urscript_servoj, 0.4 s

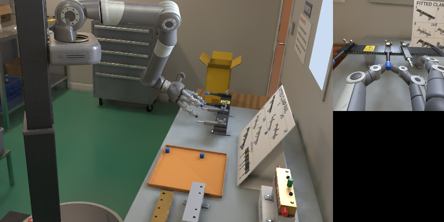R joints 11 85 31 107 69 -116 106, 664 10 83, 80 -50 -33, -53 -85 0, 10, tips 0 -19 175, 30 94 176, 0 14 177, -30 94 177. Torso joints 985. Base. Camera -47 -1534 730, 30 87 -38, 95 -31 5
servoj([0.1928, 1.4784, 0.5395, 1.8607, 1.2001, -2.0220, 1.8492])
rq_move(239)
set_thumb([0.000, -0.019, 0.175])
set_index([0.030, 0.094, 0.176])
set_middle([0.000, 0.014, 0.177])
set_ring([-0.030, 0.094, 0.177])
set_torso([0.985])
set_base([0.000, 0.000, 0.0000])

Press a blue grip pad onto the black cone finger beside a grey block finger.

servoj([0.1935, 1.4778, 0.5383, 1.8597, 1.1967, -2.0155, 1.8446])
rq_move(230)
set_thumb([0.000, -0.022, 0.175])
set_index([0.030, 0.094, 0.177])
set_middle([0.000, 0.018, 0.177])
set_ring([-0.030, 0.095, 0.177])
set_base([0.000, 0.000, 0.0005])
